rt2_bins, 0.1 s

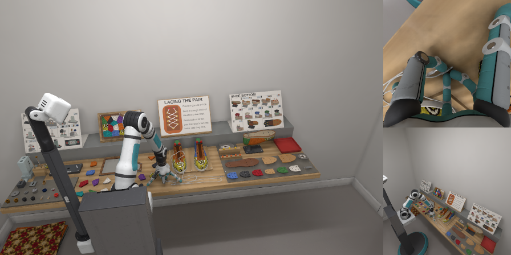R 448 -163 -1, -1 1 -100, 100 0 -1, 12, tips 0 -14 133, 110 -36 132, 8 11 132, -9 11 132, -112 -36 130. Base. Camera -833 -279 1203, 85 -6 -53, -10 -99 -5

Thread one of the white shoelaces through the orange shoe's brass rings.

0 128 128 128 128 128 128 236 128 128 128 128 128 128 127 127 127 129 128 127 128 128 128 128 128 128
